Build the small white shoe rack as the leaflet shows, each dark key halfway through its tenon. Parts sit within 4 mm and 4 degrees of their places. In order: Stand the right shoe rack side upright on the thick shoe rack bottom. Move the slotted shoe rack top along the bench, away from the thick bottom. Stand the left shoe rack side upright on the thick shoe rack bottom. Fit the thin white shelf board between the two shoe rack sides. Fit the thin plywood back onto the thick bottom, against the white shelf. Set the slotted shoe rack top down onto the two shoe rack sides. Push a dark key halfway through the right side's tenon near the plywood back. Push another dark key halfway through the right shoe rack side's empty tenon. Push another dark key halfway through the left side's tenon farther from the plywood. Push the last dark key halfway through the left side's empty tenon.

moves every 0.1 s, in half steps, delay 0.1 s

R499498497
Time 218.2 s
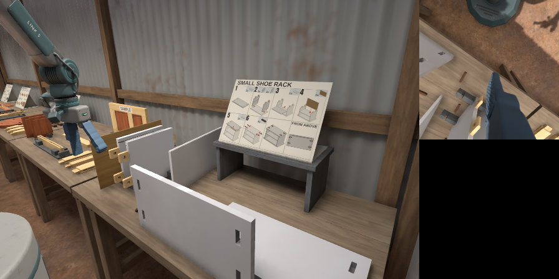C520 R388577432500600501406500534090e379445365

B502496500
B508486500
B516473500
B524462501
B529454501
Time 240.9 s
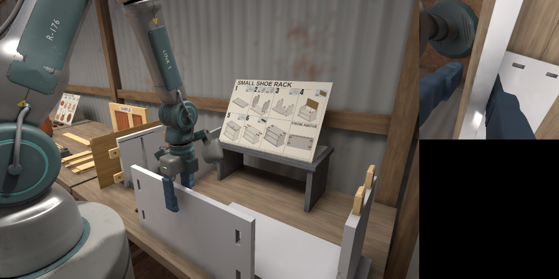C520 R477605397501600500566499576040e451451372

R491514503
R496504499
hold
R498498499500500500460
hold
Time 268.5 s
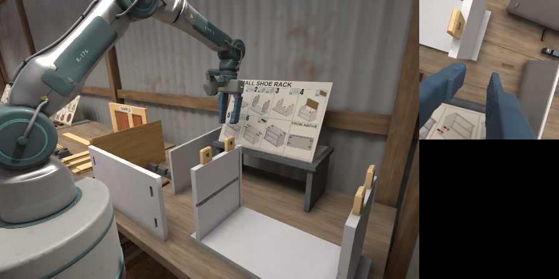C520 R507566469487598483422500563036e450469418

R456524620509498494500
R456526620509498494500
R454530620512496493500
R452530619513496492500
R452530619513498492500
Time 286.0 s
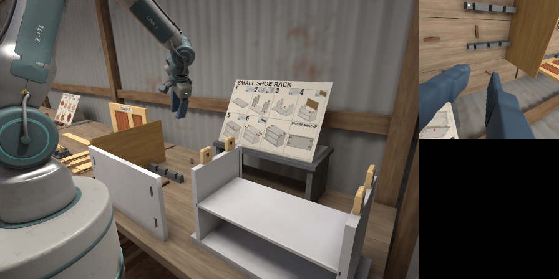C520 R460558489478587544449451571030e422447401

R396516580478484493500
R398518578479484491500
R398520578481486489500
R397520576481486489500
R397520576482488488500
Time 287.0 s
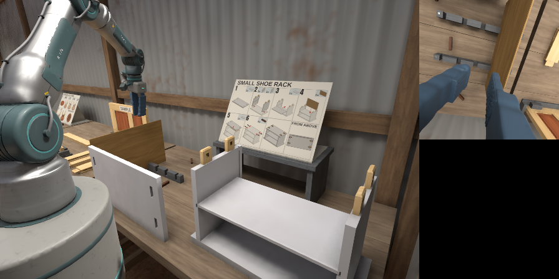C520 R407569531493600505427492567030e402466440

R447528529497496491500
R467530517499496494500
R487530506
R498528499
R502518497
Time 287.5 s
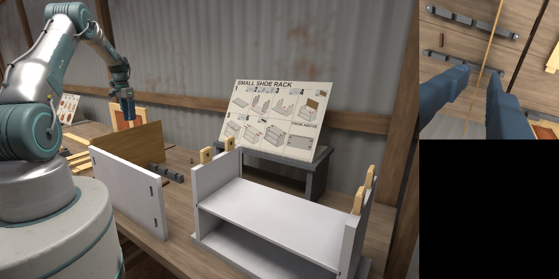C520 R393577539502600500424501565030e394477450

hold
hold
R502496497
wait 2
R503496495
R503496492
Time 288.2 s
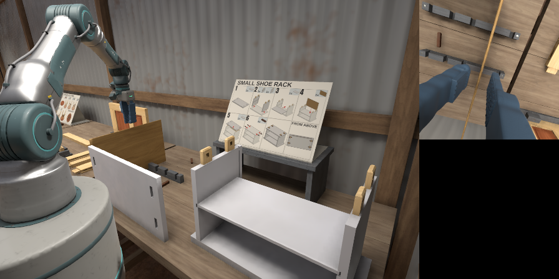C520 R394580539501600500424501564030e394478450

R503496492
hold
R502496497
hold
R502498497
R503506492
R504518486
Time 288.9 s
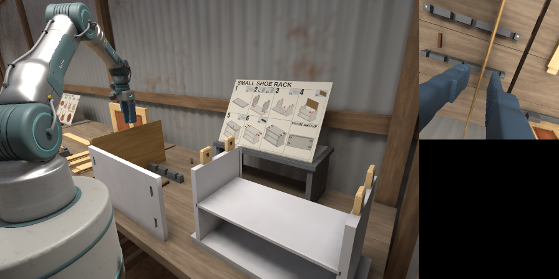C520 R394580538501600500424501564030e394477450

R501532481
R496544478
R488554475
R486560471
R484562470
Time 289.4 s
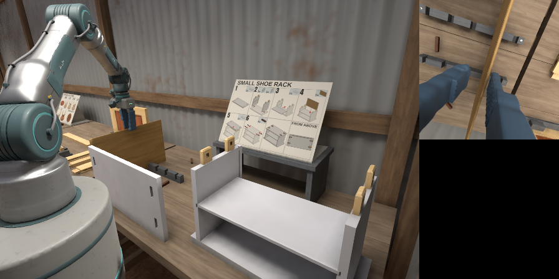C520 R393590534501600500424501565030e393478450

R484560473
R488548478
R492534483
R497516491
hold
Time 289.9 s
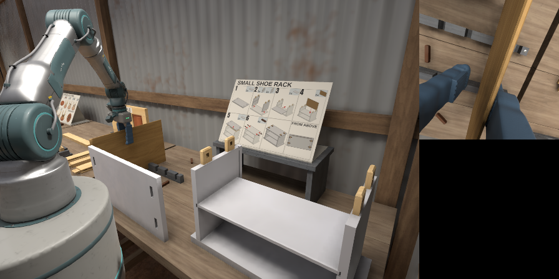C520 R389604529501600500424501564030e391480452

R501498496
R501496496499500502470
hold
hold
hold
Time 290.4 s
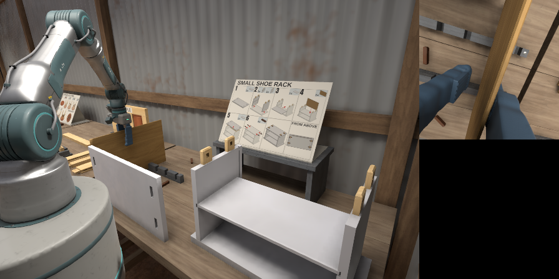C520 R389605528501600500424501564020e391481453

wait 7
R501496498
hold
hold
R499484497
R499468497
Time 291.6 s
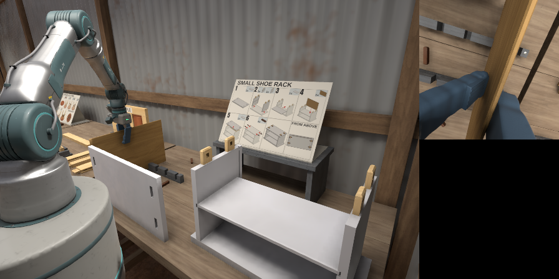C520 R389605528501600499424501564003e391481453

R501450498
R501440498
R501444498
R501456498
R502474497
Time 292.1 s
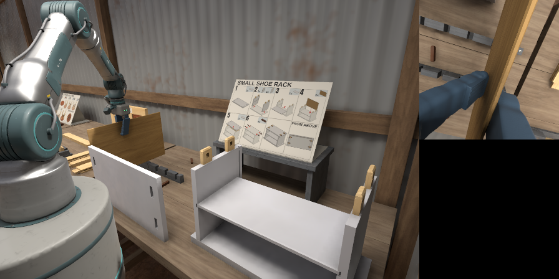C520 R389593528500600500424501564003e392476449

hold
R501494498
hold
R502492497503502499500
R507478493504502498500
R518458491505504496500
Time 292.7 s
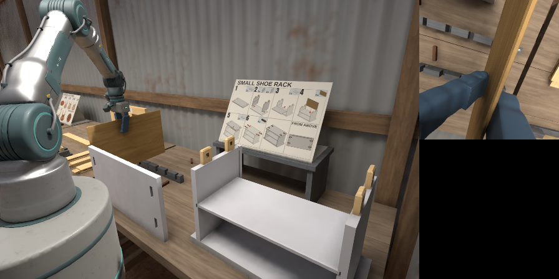C520 R389591528501600500424500565003e392474448

R543444486509512497500
R569436483512520496500
R593430473514526497500
R604426463516530498500
R604426449513530499500
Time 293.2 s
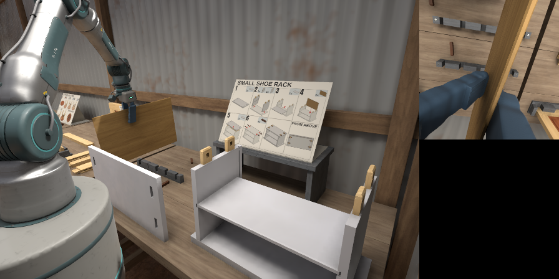C520 R405576524504599510435495576003e397464437

R598426435510530499500
R590430423507530500500
R585434415506530502500
R584438409503530502500
R585442408502530504500
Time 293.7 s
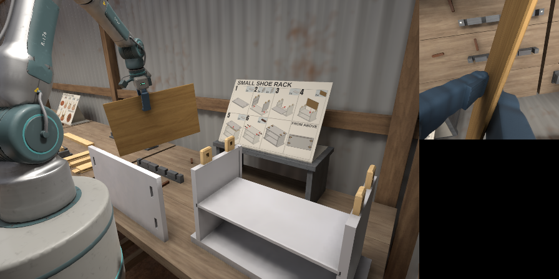C520 R429559506506598517459487590003e405449416

R591448409501528503500
R597452416500528500500
R604456423500528500500
R606458427500528500500
R610460429498528499500
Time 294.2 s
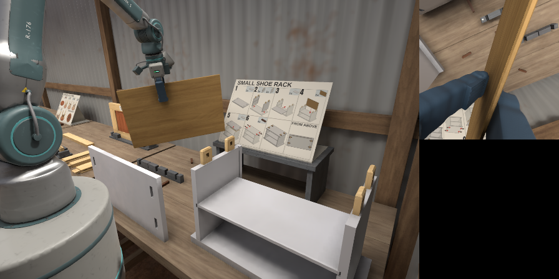C520 R454546484507598517484484597003e408442397

R611462430498528499500
R613464431498528499500
R615466432497528501500
R615466432494528501500
R615468432496528502500
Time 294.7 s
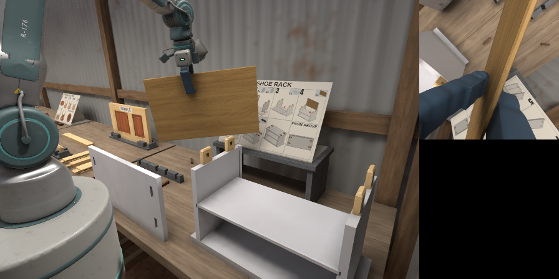C520 R484538466509599514509485599003e414442391

R615470432496526502500
R615470432496526502500
R615472435495526504500
R615474435495526504500
R615474435495528504500
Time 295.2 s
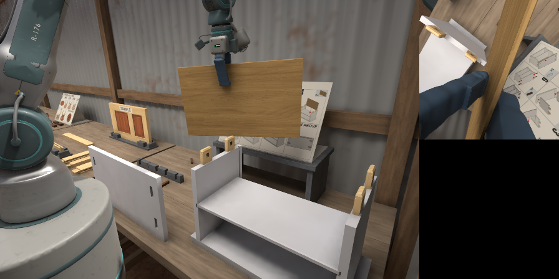C520 R511531450507599509531489595003e428446392

R614474434495528504500
R610476432495528504500
R604480430495526504500
R588488436495524504500
R571494444493522503500
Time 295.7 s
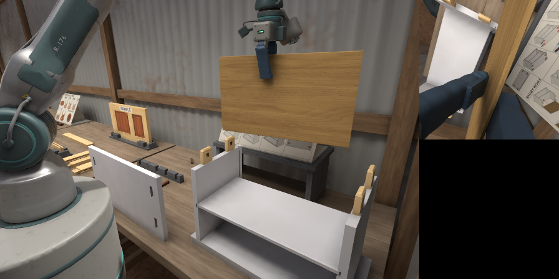C520 R543526430502600503556496583003e450457393

R548504460494516501500
R530514472497510501500
R512522486498504499500
R502522494
R496514499
